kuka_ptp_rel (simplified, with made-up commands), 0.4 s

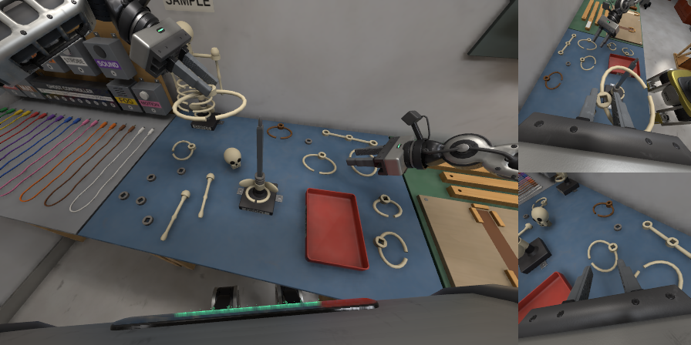R joints 88 88 -114 113 -67 20 -41, 437 -308 98, 57 52 -64, 67 -74 0, 45. L joints 88 38 -73 77 -50 83 -64, 484 78 295, -21 -74 -64, -96 28 0, 26. Torso joints 407. Base. Head -4 53. Camera 114 -5 472, 60 -4 -80, -7 -100 0

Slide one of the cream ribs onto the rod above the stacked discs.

R: PTP_REL {A1 -3.03, A2 3.38, A3 0.54, A4 -2.05, A5 -25.70, A6 -6.21, A7 31.49}
L: PTP_REL {A1 0.50, A2 -6.70, A3 1.11, A4 6.19, A5 2.26, A6 2.42, A7 0.57}
L: GRIP(16.1)
